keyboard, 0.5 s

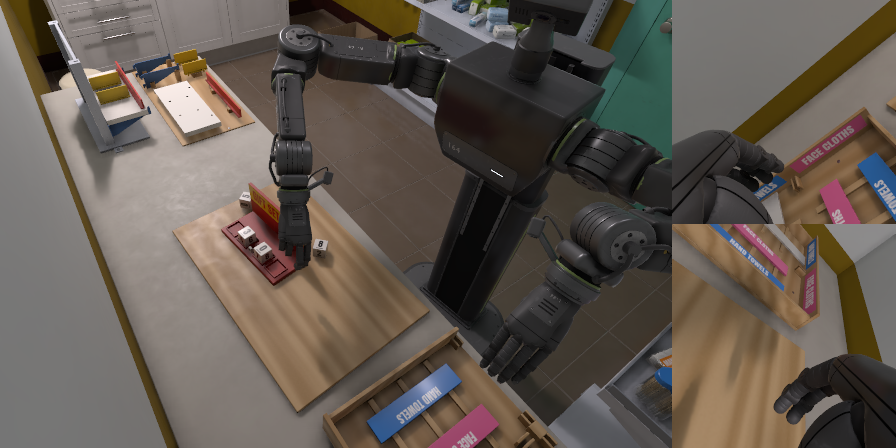R -57 702 554, -16 99 0, 24 4 -97, 48, tips 12 9 104, 20 69 105, 6 70 105, -8 34 55, -18 32 49. L 266 553 279, 0 100 0, 75 0 67, 81, tips 13 10 103, 18 -89 104, 3 -90 105, -11 -90 102, -24 -88 86. Base. Camera 828, 3 74 67, 100 -3 0

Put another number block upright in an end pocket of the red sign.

R> d36 f38 w79 k1 e18 j5
